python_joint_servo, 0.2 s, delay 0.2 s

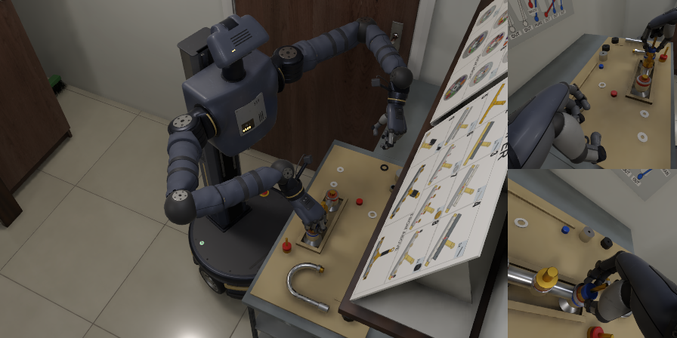R joints 105 43 -103 122 61 -72 80, 507 -112 96, 0 0 -100, 99 10 0, 19, tips 9 29 123, 24 62 125, 5 64 125, -10 41 57, -22 41 53. L joints 88 80 -82 113 117 -56 8, 456 253 140, -23 -44 -87, -88 47 0, 25, tips 16 -19 106, 16 -75 108, 6 -43 74, -10 -40 66, -21 -39 59. Torso joints 620. Base. Camera 1143 -833 1556, -49 40 -77, 69 72 -7
right.servo_j([1.825, 0.749, -1.794, 2.130, 1.062, -1.264, 1.398])
right.gripper.move(0.019)
right.move_thumb(0.009, 0.029, 0.123)
right.move_index(0.024, 0.062, 0.125)
right.move_middle(0.005, 0.064, 0.125)
right.move_ring(-0.010, 0.041, 0.057)
right.move_little(-0.022, 0.041, 0.053)
left.servo_j([1.530, 1.402, -1.426, 1.968, 2.042, -0.976, 0.138])
left.gripper.move(0.025)
left.move_thumb(0.016, -0.019, 0.106)
left.move_index(0.016, -0.075, 0.108)
left.move_middle(0.006, -0.043, 0.074)
left.move_ring(-0.010, -0.040, 0.066)
left.move_little(-0.021, -0.039, 0.059)
torso.move(0.620)
base.move(0.000, 0.000, 0.000)

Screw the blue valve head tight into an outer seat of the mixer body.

right.servo_j([1.831, 0.580, -1.791, 2.074, 1.106, -1.610, 1.906])
right.gripper.move(0.002)
right.move_thumb(0.021, 0.059, 0.112)
right.move_index(0.021, 0.047, 0.120)
right.move_middle(0.005, 0.048, 0.118)
right.move_ring(-0.010, 0.042, 0.056)
right.move_little(-0.022, 0.042, 0.051)
left.servo_j([1.532, 1.403, -1.425, 1.973, 2.039, -0.976, 0.144])
